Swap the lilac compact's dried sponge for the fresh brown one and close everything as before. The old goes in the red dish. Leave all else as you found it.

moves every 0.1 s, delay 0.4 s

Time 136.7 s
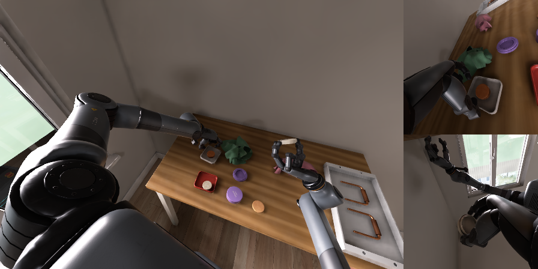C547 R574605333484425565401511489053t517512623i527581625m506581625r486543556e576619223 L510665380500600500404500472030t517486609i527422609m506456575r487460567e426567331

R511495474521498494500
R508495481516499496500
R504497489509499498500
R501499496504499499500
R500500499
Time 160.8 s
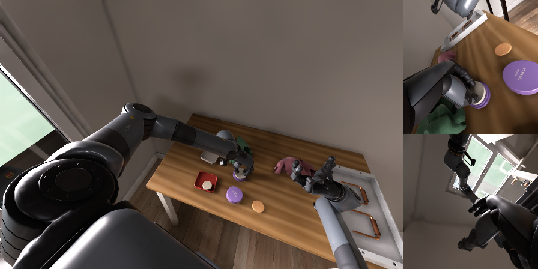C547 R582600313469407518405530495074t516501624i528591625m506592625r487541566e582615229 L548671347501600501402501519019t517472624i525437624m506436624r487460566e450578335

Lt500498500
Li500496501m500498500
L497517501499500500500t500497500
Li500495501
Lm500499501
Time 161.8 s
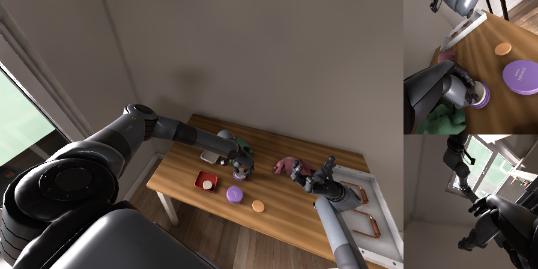C547 R582600313469407518405531496074t516501624i528591625m506592625r487541566e582615229 L548671348500600501402500519020t517472623i525436624m506435624r487460566e451577336

L499485499
L499489499
R500500500 L500494501
hold
L501500500
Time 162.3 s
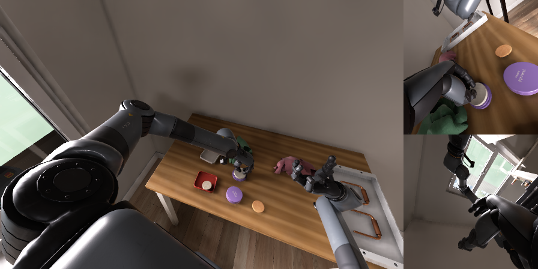C547 R582600313469407518405530495074t516501624i528591625m506592625r487541566e581615228 L547667347500600500402500519013t517467622i525437624m506437624r487460566e448574335

hold
hold
hold
Rt500502500 L499490501t500506500i501494500m500494500
R500500501499500500500t500505500i500498500m500498500 L497478502t500512500i501489500m500489500
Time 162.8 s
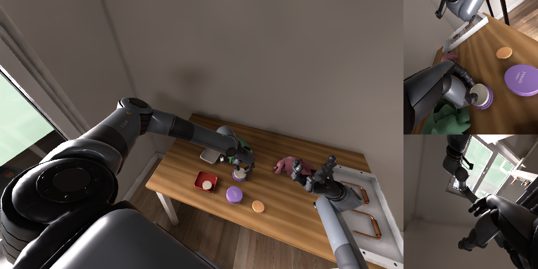C547 R582600313469407519405530495074t516501624i528591625m506592625r487541566e581615228 L547665347500600500402500519019t516470623i525435625m506435624r487460567e448573335

R499499506494501501500t500502500 L494466503500502499500t500517500i501484500m500484500
R498499512488502503500t500502500m500499500 L490460502500505499500t500519500i502483500m500482500e484476503
R498498520481504505500t500506500i500496500m500496500r500500499 L487455501500509497500i501487500m500486500e480476501
R498498525475505506500t500502500i500499500m500499500r500500501 L484453500499512496500m500492500e476480498
R498498527473505507500t500505500i500497500m500497500r500500499 L482453500499515495500e478482497
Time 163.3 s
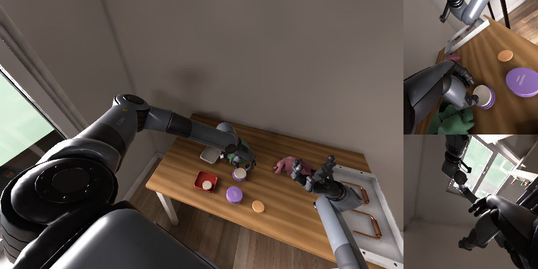C547 R582600314470407522405530495070t516504624i528590625m506591625r487541566e581615227 L546657347501600500402501520038t516480623i526425625m506426624r487460567e444569336

R498499526473505508500t500498500i500501500m500499500r500500501 L481452500499516495500e480484496
R498500524473505510500m500499500 L482452501499516494500e481485495
R499502521473505511500i500501500 L482453500499516494500e484486495
R500504518474505512500m500501500 L482453500499515495500
R500506516475506513500 L483455501499514495500
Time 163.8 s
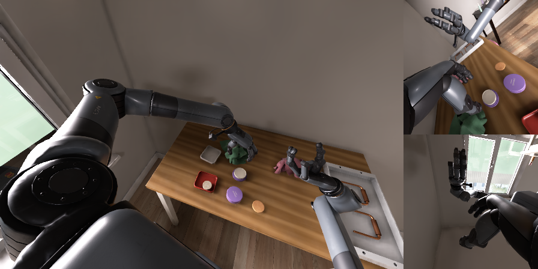C547 R581599328484423561401515493063t517508624i527587625m506588625r487541566e579619220 L537632348508600500409508542065t516494623i527413625m506412624r487460567e432558335

R500507514476506515500 L486464501499512496500
R500509512476506516500 L490475501499509497500
R500511509477507516500 L495487501
R499512507478507516500
R499513505479508517500
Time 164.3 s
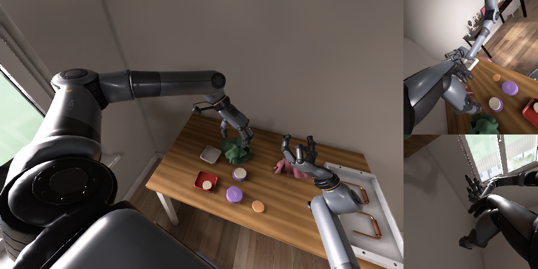C547 R582603339506458591401489501066t516506624i527588625m506588625r487541567e577621213 L528608348518598496424516563065t516494623i527413625m506412624r487460567e424551332

R498515503480508518500
R496516501480508519500
R496517499481509519500
R496518497481510519500
R495519495482510519500
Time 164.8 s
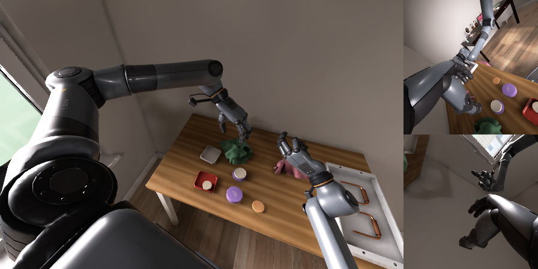C547 R582611343525503597410463524066t516506624i527588625m506588625r487541567e578620206 L527605349519598495427517566065t516494623i527413625m506412624r487460567e423550332

R494519492482511519500
R492519491482512519500
R491520489483513518500
R490521487483513518500
R489521484483514518500
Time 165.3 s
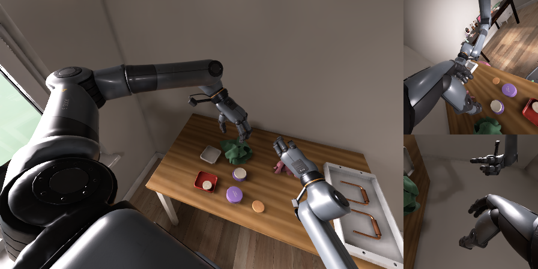C547 R579623341533546583434448555066t516506624i527588625m506588625r487541567e586615202 L527605348519598495427517566065t516494623i527413625m506412624r487460567e423550332

R489522482484514518500
R487523480484515518500
R486523478484516517500
R485524475484517515500
R484525473484518515500
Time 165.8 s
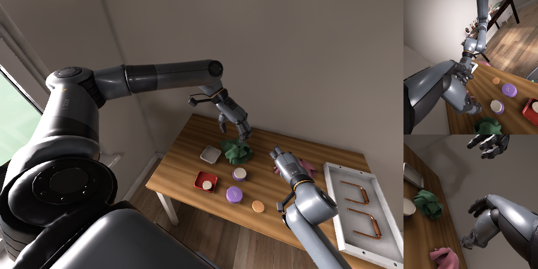C547 R574636332528579555470453583066t516506624i527588625m506588625r487541567e590613201 L527605348519598495427517566065t516494623i527413625m506412624r487460567e424550332

R483525471484519514500
R483526470484519513500
R485528474486517512500
R489530481488515510500
R495528490491510506500
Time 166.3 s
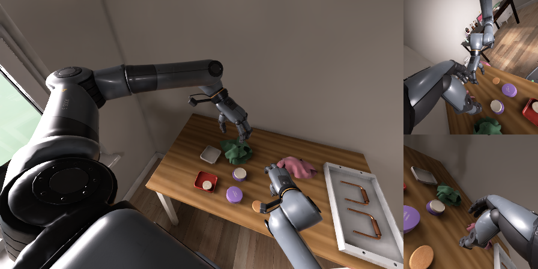C547 R565650317514597521511477597066t516506624i527588625m506588625r487541567e578620198 L527605348519598495427517566065t516494623i527413625m506412624r487460567e424550332

R499524497495505503500
R501514500498502502500
R501505500499501501500
hold
hold
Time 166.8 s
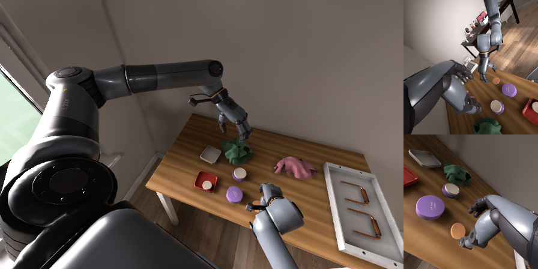C547 R559665308501600501535499594066t516506624i527588625m506588625r487541567e568624197 L527605348519598495427517566065t516494623i527413625m506412624r487460567e424550332

hold
R500508500
R500516500
R500519500
R500517501
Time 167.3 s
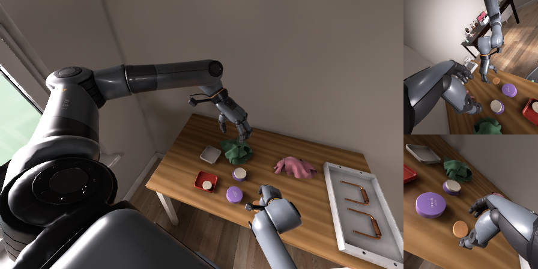C547 R559666308500600500536500593066t516506624i527588625m506588625r487541567e567624198 L527605349519598495427517566065t516494623i527413625m506412624r487460567e424550332

R500515500
R500512500
R500510499
R500508499
R500505500
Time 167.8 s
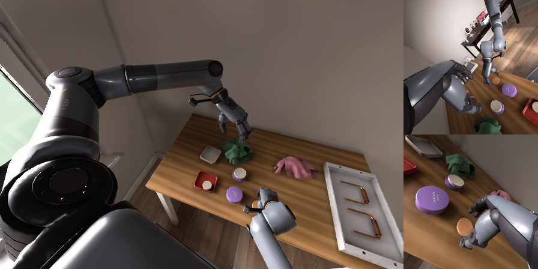C547 R560675308500600500536500593066t516506624i527588625m506588625r487541567e566624197 L527605348519598495427517566065t516494623i527413625m506412624r487460567e424550332

hold
hold
hold
R500501499t500506500i499494500m500495500
R500500499t500511500i499489500m500489500
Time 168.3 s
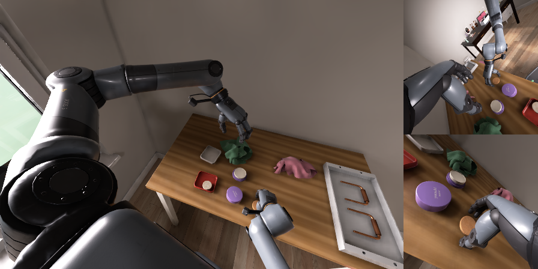C547 R560678309500600500536500593066t516505624i527588625m506588624r487541567e566624198 L527605349519598495427517566065t516494623i527413625m506412624r487460567e424550332

Rt500503500i500499500m500498500
Rt501507500i500498500m500497500r500500497
Rt501507500i500498500m500498500
Rr500500497
Ri500496500m500496500r500500497
Rt500505500i500496500m500496500r500500497
Rt500505499m500496499
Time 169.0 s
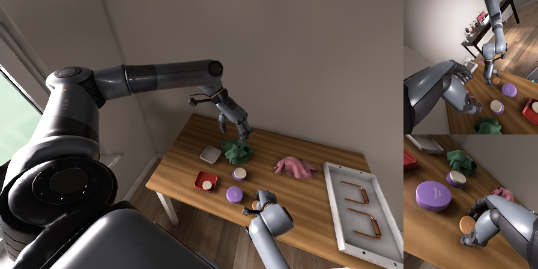C547 R560677308500600500536500593054t517513624i527583625m506582624r487541566e566624197 L527605348519598495427517566065t516494623i527413625m506412624r487460567e424550332

Rt500505499i500496499m500496499r500500497
Rt500505499i500496499m500496499
Rm500497500r500501498
Rt500502500i500498500
Rt500501500r500501500
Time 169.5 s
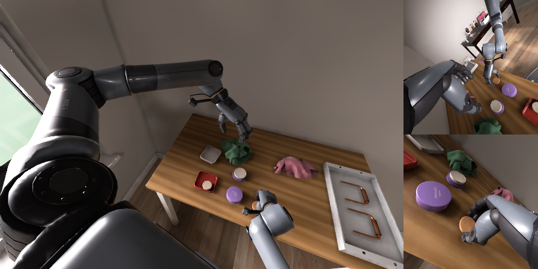C547 R560677308500600500536500593041t517519623i526577625m506576624r487541561e566624197 L527605349519598495427517566065t516494623i527413625m506412624r487460567e424550332

R500499500t500500501r500500502
R500496500r500500503
R500491500r500499503
R500487500t500501500e505498500
R500484500m500499501r500499502
R500484500t500497500i500502501m500502501r500499505
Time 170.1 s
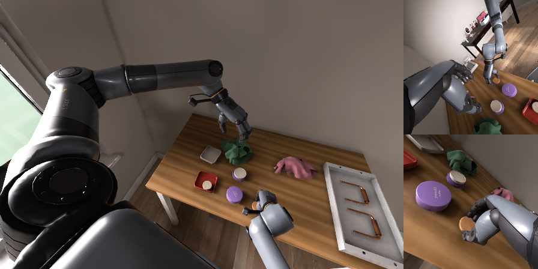C547 R560677308500600500536500593036t517521623i526574624m506573624r487541560e566624197 L527605348519598495427517566065t516494623i527413625m506412624r487460567e424550332

R500487500t500496500m500503501
R500493500m500503500r500500503
Ri500501500
hold
hold
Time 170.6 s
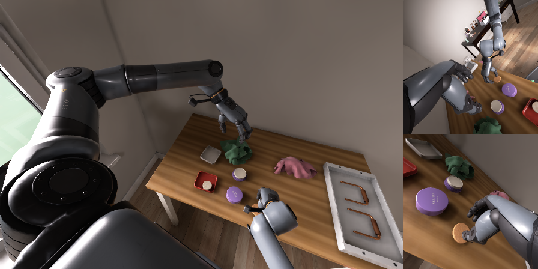C547 R560670308500600500536500593037t517521624i526575625m506573625r487540565e567624197 L527605349519598495427517566065t516494623i527413625m506412624r487460567e423550332

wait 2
Rt500496501i501504501m500496498
Rt500489501i501510501m500483488
Rt500478500i502522501m500470469
Rt500475498i502522499m500474459
Rm500485467
Rt500489498i501509498m500498482
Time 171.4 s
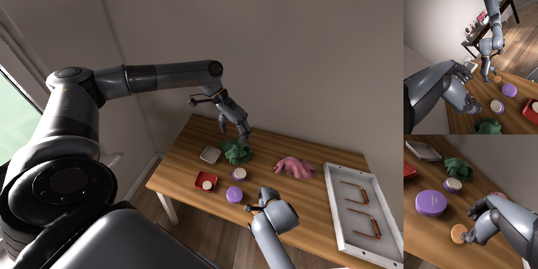C547 R560669308500600500536500593045t517514625i527580626m506570622r487540567e567624197 L527605348519598495427517566065t516494623i527413625m506412624r487460567e424550332

Rt500495498m500499491
hold
Rt500504501i500497501
Rt500511502i499492501
Rt500515502i499489500
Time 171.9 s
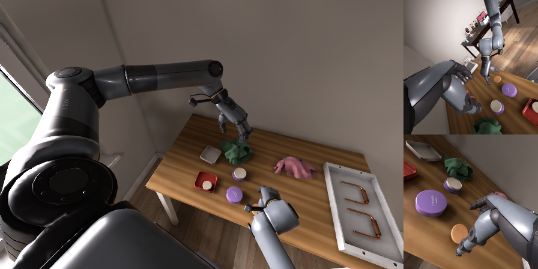C547 R560669308500600500536500593070t517488622i529604624m506545578r487540567e567624197 L527605348519598495427517566065t516494623i527413625m506412624r487460567e424550332

Ri499490500
hold
Ri500494493
Rt500501497i500494493
Rt500505492i500496493
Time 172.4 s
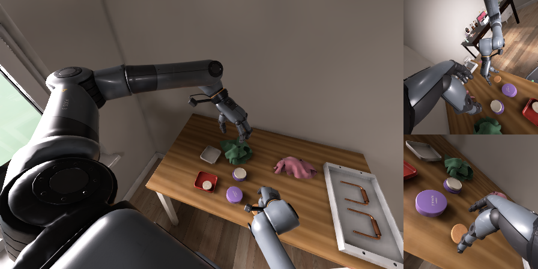C547 R560669308500600500536500593051t517500625i528591626m506544575r487540567e567624197 L527605348519598495427517566065t516494623i527413625m506412624r487460567e424550332

Rt500504494i500498495
Rt500503493
Rt500502499i500497499m500500499
Rt500509500i499490498m500500497r500500498
Rt500501500i500499500m500500499r500501500
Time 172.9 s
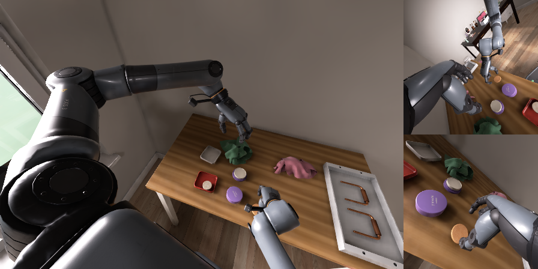C547 R560669308500600500536500593039t517508619i527584618m506544575r487540567e567624197 L527605348519598495427517566065t516494623i527413625m506412624r487460567e424550332

R501503500t500507499i499495499m500500498r500500498
R501507500t501510498i500493499m500500497r500500497
R501509499t500497497i500504500m500500501r500500501
R501509499r500500502
R501508499m500500503
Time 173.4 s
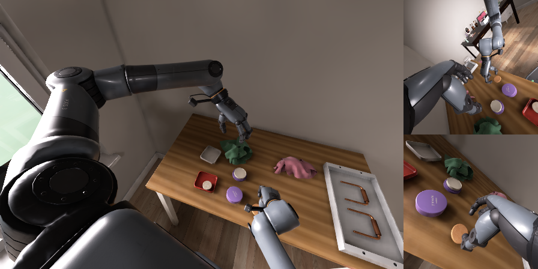C547 R560670308500600500536500593032t517513617i527579616m506544574r487541566e567624197 L527605348519598495427517566065t516494623i527413625m506412624r487460567e424550332

R501508499
R500505500
R500502500i500501500
hold
hold
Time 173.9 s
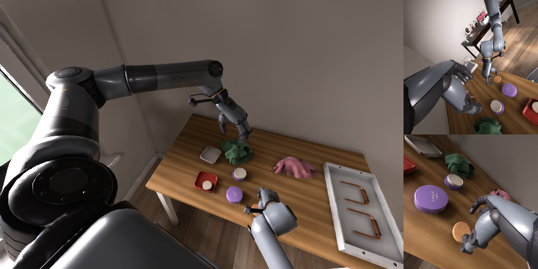C547 R560674308500600500536500593036t517510614i527582616m506544575r487540567e567624197 L527605348519598495427517566065t516494623i527413625m506412624r487460567e424550332

R499502497t500502500i500498500
R497503494t500509499i499491499m500500498r500500498
R497504492t500503500i500498500m500500501r500499500
R497504492t500509499i499492498m500500498r500500498
R498504495t501513497i499487496m500500497r500500497
R499504498t502517496i499484495r500500497
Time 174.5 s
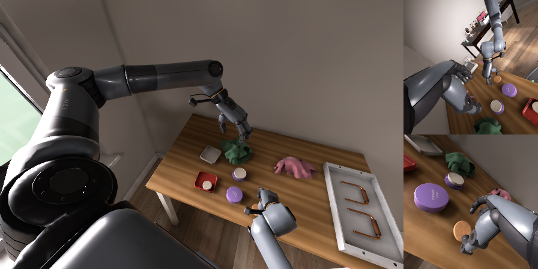C547 R560675307500600500536500593036t517510614i527582616m506544575r487540567e566624196 L527605348519598495427517566065t516494623i527413625m506412624r487460567e424550332

R500503499t500493498i501507498m500500502r500500502
R500502500t500493496i501508497
Rt499485499i501514500
R500500500t500492500i501507501
hold
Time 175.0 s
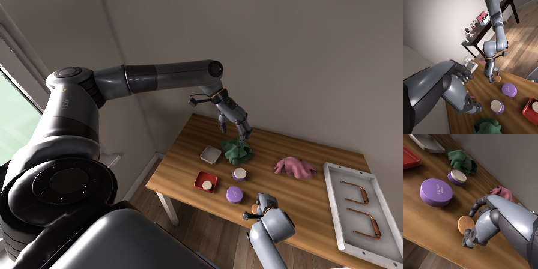C547 R559677304500600500536500593010t518528611i526565611m506544571r487540563e566624194 L527605349519598495427517566065t516494623i527413625m506412624r487460567e424550332

Ri500502501
Rt499497504i500502503
Rt499496506i500505507
hold
hold
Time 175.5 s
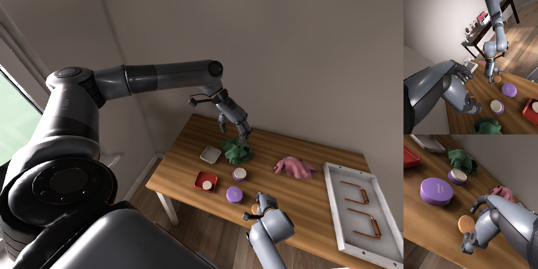C547 R559678304500600500536500593034t518512611i527581612m506544575r487540567e566624194 L527605348519598495427517566065t516494623i527413625m506412624r487460567e424550332

Rt500498502
R500501500501500499500
R500502499
R500502499501500500500
R501502500501500500500
R501502500502500499500
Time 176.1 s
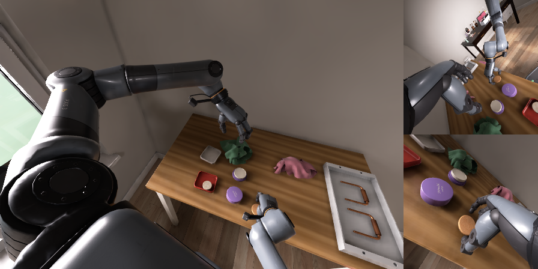C547 R559678304500600500536500593041t517507617i527586619m506544575r487540567e566624194 L527605348519598495427517566065t516494623i527413625m506412624r487460567e424550332

R500502500
R500502499
hold
Rt501501501
hold
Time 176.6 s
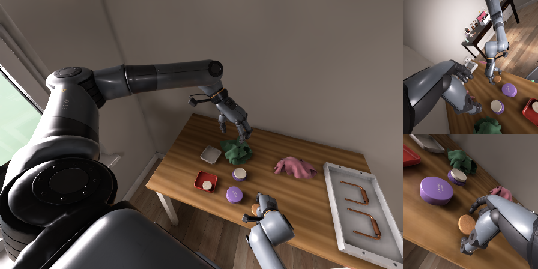C547 R559679304501600503536497593042t517506617i527586619m506544575r487540567e565624193 L527605349519598495427517566065t516494623i527413625m506412624r487460567e424550332

hold
R501504500t501503500i500498500
R501506500t501509499i500491499m500500498r500500498
Rt501517498i499483498m500500497r500500497
R502507501t501522497i498479496
Rt501519497i499485496m500500497r500500497
Rm500500497r500500497
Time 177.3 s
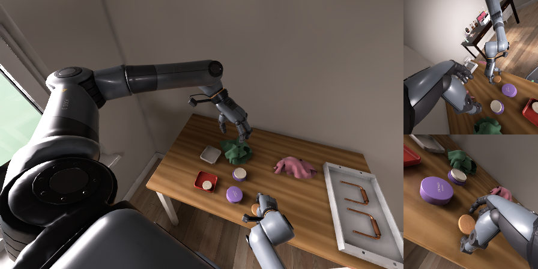C547 R559679305501600502536498593039t517508618i527583619m506544575r487540566e566624193 L527605349519598495427517566065t516494623i527413625m506412624r487460567e424551333

Rt501512493i499492493m500500497
Rt501510488i500493488m500500497r500500497
Rt501516490i499485490m500500497
Rt500510495i499491496m500500497r500500497
Rt500504500i500496501m500500497r500501497
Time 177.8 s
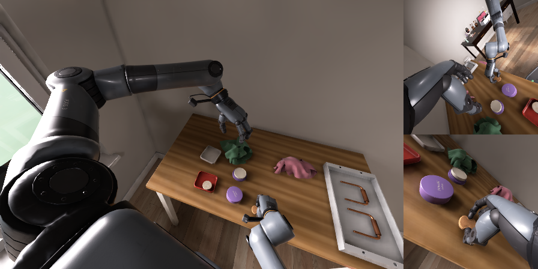C547 R560680304501600502536497593008t518529614i525563614m506544570r487540562e565624193 L527605349519598495427517566065t516494623i527413625m506412624r487460567e424550332

Rt500500501i500501502r500501498
Rt500498501r500502500
Rm500500501r500501502
Ri500501501m500500503r500500503
R500500500m500500504r500499503
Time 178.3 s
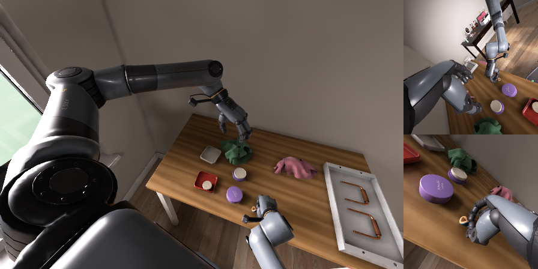C547 R560680304501600503536497593000t518540606i525554607m506544565r487541557e565624193 L527605349519598495427517566065t516494623i527413625m506412624r487460567e424550332

R500499500t500499501m500500504r500499503
R500498500m500500503r500499503
R500498500m500500503
R500497500r500500502
R500496500m500500502
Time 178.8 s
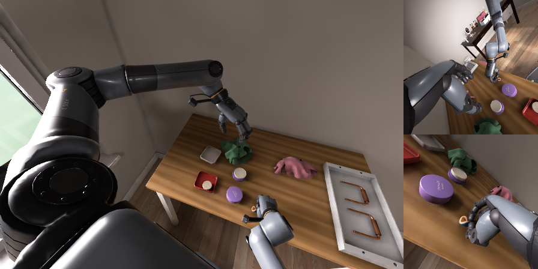C547 R560680304501600503536497593000t518538606i525555608m506544569r487541561e565624193 L527605349519598495427517566065t516494623i527413625m506412624r487460567e424550332

R500496500
R500496500r500500501
R500496500
R500497500
R500498500
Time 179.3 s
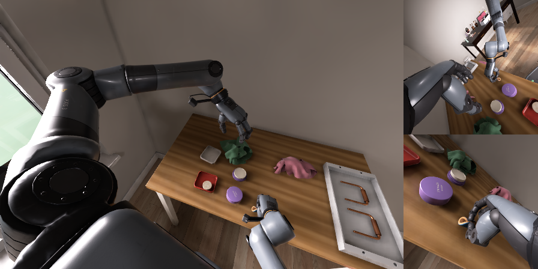C547 R560678304501600503536497593000t518537607i525555608m506544572r487541564e565624192 L527605348519598495427517566065t516494623i527413625m506412624r487460567e424550332

R500498500m500500501
hold
Rt500494500i501506501m500500502r500500502
Rt500489500i501512501m500500502
Rt500485501i502516501
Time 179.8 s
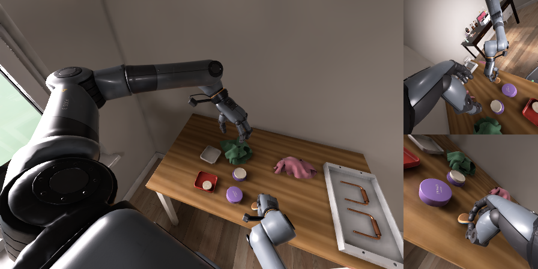C547 R560677304501600503536497593000t518537607i525555608m506544572r487541564e565624192 L527605348519598495427517566065t516494623i527413625m506412624r487460567e424550332

Rt500484500i502518500
Rt500485506i501516506
Rt500488506
Rt500491505i501507506
Rt499494502i500503502
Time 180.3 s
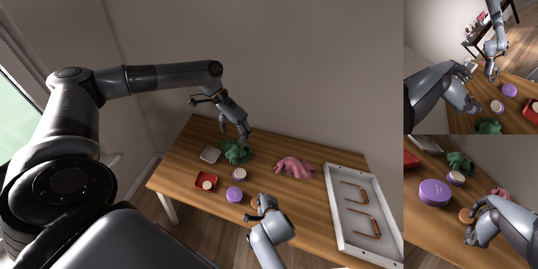C547 R560677304501600503536497593018t518523608i526571609m506544575r487541566e565624192 L527605348519598495427517566065t516494623i527413625m506412624r487460567e424550332

R500499501
R498494506t500499501
R496490511499500501500
R495488512498499501500e505501516
R496490511498499501500
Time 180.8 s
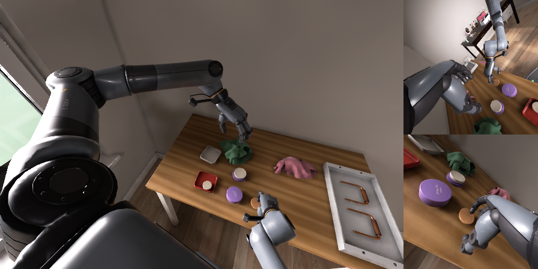C547 R559676305501600503536497593038t517509614i527583616m506544575r487541566e565624193 L527605348519598495427517566065t516494623i527413625m506412624r487460567e424550332

R498494507
R500497502499500500500
R500499500
hold
hold
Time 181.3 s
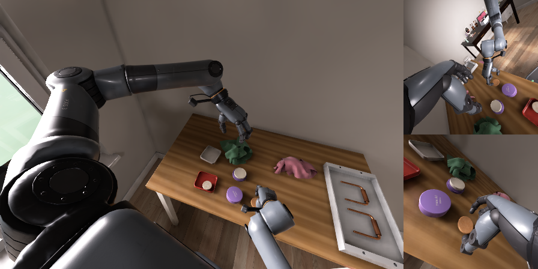C547 R558672310500600500535500594038t517509615i527583616m506544575r487541566e567624199 L527605348519598495427517566065t516494623i527413625m506412624r487460567e424550332

Rt502504501i500499501m500498500r500499500
Rm500500501
Rm500501502
Ri500499501m500501502r500499500
Ri500499501m500501502r500499500
Rm500501502r500499500
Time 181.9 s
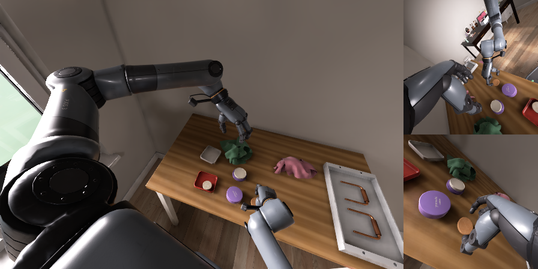C547 R558671310500600500535500594036t518511615i527583616m506543575r487540566e567624199 L527605348519598495427517566065t516494623i527413625m506412624r487460567e424550332

Ri500499501m500501502r500499500
Ri500499501m500501502r500499500
Ri500499501m500501502r500499500
Ri500499501m500501502r500499500
Ri500499501m500501502r500499500
Ri500499501m500501502r500499500
Rt500501500m500501502r500499500
Rt499498504i499490503m500500507r500496501
R500501500t499497504m500500507
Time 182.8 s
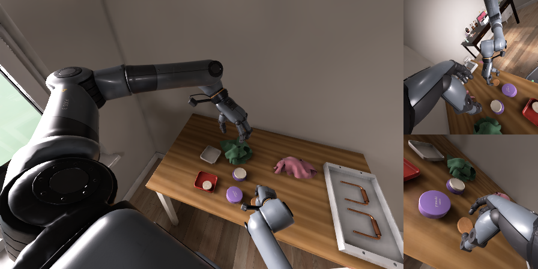C547 R558671310500600500535500594033t519514616i527580619m506546581r487537567e567624199 L527605348519598495427517566065t516494623i527413625m506412624r487460567e424550332

R500503500t499496504i499490502m500499507
R500503500t499496503i499490502m500499507
R500502500t499495503i499490501m500499506
Rt499494503i499490501m500500507
Rt499492502i499491500m500500507
Ri499496501m500501507
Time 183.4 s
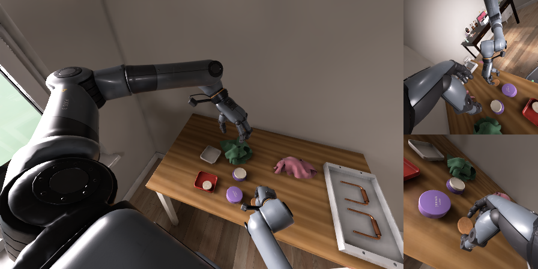C547 R558672310500600500535500594031t518511620i526570622m506546589r488533568e566624199 L527605348519598495427517566065t516494623i527413625m506412624r487460567e424550332

Ri500498501m500501507
Rm500496504
Rm500502506
Rm500503507
Rm500505508
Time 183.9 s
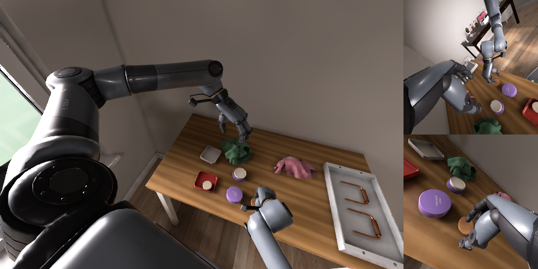C547 R558673310500600500535500594034t517501623i524558624m506546601r488533568e566624199 L527605348519598495427517566065t516494623i527413625m506412624r487460567e424550332

Rm500503507
Rm500503506
Rm500504506
Rm500504506
Rm500504506
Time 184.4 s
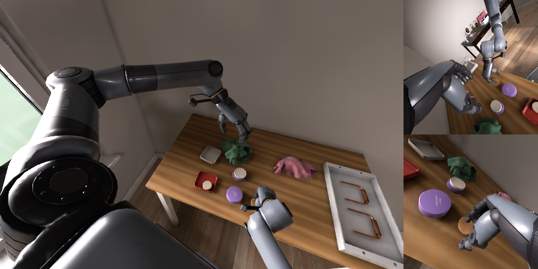C547 R558673310500600500535500594036t517500623i524558625m506548611r488533568e566624199 L527605348519598495427517566065t516494623i527413625m506412624r487460567e424550332

Rm500504505
Rm500504505
Rm500503503
hold
R500501500
